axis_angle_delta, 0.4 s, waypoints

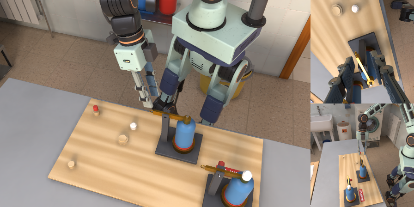R 449 104 1072, -3 28 -96, -95 -31 -6, 36. Camera 820 450 1687, -46 -41 -79, -66 75 0

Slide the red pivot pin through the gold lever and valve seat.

position: 3.1 -13.1 -5.2; rotation: 0.92 0.17 -0.36 28.2
